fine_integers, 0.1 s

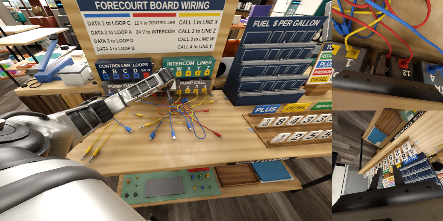R 443 -331 242, 64 0 -77, 0 100 0, 27. L 597 361 69, 48 38 -79, -62 79 1, 12. Base. Head 32 43. Camera 108 42 471, 63 38 -68, 52 -85 0
44253,-33110,24197,27,24433,9,2748,59720,36055,6922,-8117,23674,2885,1249,0,0,0,5510,7500

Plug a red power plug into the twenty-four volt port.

44481,-32991,24128,21,24461,-9,2748,60592,36764,6945,-8016,23317,2956,0,-13,-8,0,5487,7500
